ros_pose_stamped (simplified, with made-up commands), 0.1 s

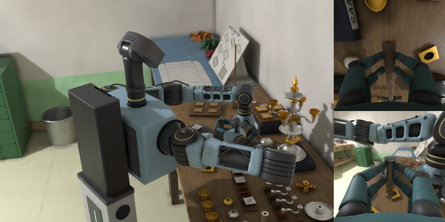R 400 -51 185, 26 97 -2, 97 -26 2, 14, tips 18 -14 131, 19 17 130, -19 16 130, -19 -15 130. L 547 -35 60, 5 6 -100, -87 49 -1, 19, tips 19 17 130, 19 -18 130, -19 -16 131, -19 18 130. Base. Camera -583 -1059 967, 52 73 -45, 79 -61 -6
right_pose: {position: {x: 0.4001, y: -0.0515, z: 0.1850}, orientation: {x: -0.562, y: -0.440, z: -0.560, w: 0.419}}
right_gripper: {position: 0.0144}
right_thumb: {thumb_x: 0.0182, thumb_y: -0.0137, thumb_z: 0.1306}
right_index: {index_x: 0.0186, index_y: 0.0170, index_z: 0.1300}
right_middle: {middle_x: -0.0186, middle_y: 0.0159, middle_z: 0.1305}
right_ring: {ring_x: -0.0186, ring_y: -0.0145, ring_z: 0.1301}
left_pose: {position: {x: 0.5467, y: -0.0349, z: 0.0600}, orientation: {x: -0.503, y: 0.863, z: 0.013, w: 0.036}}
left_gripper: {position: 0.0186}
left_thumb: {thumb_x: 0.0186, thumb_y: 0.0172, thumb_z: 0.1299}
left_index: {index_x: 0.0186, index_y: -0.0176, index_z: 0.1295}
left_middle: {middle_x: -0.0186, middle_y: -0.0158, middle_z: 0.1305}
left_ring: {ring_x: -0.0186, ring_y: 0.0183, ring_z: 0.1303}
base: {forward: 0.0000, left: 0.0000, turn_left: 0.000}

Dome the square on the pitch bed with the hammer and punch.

right_pose: {position: {x: 0.3998, y: -0.0517, z: 0.1857}, orientation: {x: -0.562, y: -0.441, z: -0.560, w: 0.419}}
right_gripper: {position: 0.0000}
right_thumb: {thumb_x: 0.0181, thumb_y: 0.0144, thumb_z: 0.1146}
right_index: {index_x: 0.0186, index_y: -0.0252, index_z: 0.1009}
right_middle: {middle_x: -0.0186, middle_y: -0.0279, middle_z: 0.0956}
right_ring: {ring_x: -0.0196, ring_y: 0.0276, ring_z: 0.0971}
left_pose: {position: {x: 0.5462, y: -0.0347, z: 0.0468}, orientation: {x: -0.503, y: 0.863, z: 0.024, w: 0.045}}
left_gripper: {position: 0.0041}
left_thumb: {thumb_x: 0.0186, thumb_y: -0.0131, thumb_z: 0.1142}
left_index: {index_x: 0.0176, index_y: 0.0273, index_z: 0.0946}
left_middle: {middle_x: -0.0196, middle_y: 0.0286, middle_z: 0.0944}
left_ring: {ring_x: -0.0186, ring_y: -0.0303, ring_z: 0.0886}
base: {forward: 0.0000, left: 0.0001, turn_left: 0.000}
